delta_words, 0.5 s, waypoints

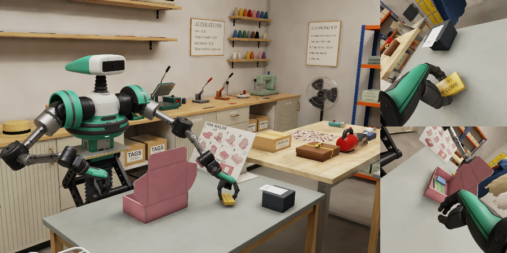R -355 583 1417, 11 99 8, 81 -14 57, 5, tips 14 36 124, 24 57 125, 6 56 125, -10 41 66, -21 39 59. L 188 697 1660, 0 100 1, -99 0 -17, 45, tips 15 -16 125, 23 -75 126, 7 -75 125, -10 -41 57, -21 -41 52. Base. Camera 726, 0 21 98, 100 -1 0

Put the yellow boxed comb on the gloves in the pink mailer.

R up 1 close 1t500500500i500499500m501500501r500500499l500500500 L left 51 up 80 away 23 cw 3 close 14t501484498i499508499m500508498r500498499l500499499 B500500500
